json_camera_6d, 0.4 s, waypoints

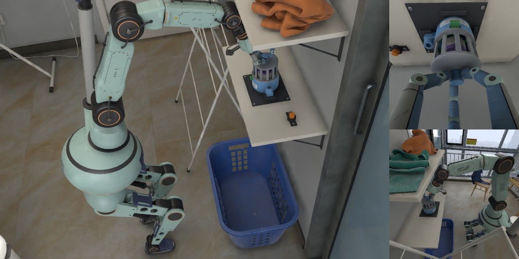R 265 -271 1664, 57 45 69, 27 -89 36, 23, tips 0 -14 145, 19 13 146, -18 10 147. Base. Camera 1245, -9 -66 -75
{"arm": {"position": [0.265, -0.271, 1.664], "rotation": [-0.773, 0.017, 0.634, 0.272, -0.894, 0.355], "gripper": 0.023, "thumb": [0.000, -0.014, 0.145], "index": [0.019, 0.013, 0.146], "middle": [-0.018, 0.010, 0.147]}, "base": [0.000, 0.000, 0.000]}

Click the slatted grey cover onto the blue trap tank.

{"arm": {"position": [0.257, -0.275, 1.655], "rotation": [-0.737, 0.048, 0.674, 0.248, -0.909, 0.336], "gripper": 0.045, "thumb": [0.000, -0.029, 0.147], "index": [0.027, 0.016, 0.147], "middle": [-0.026, 0.015, 0.146]}, "base": [0.000, 0.000, 0.000]}
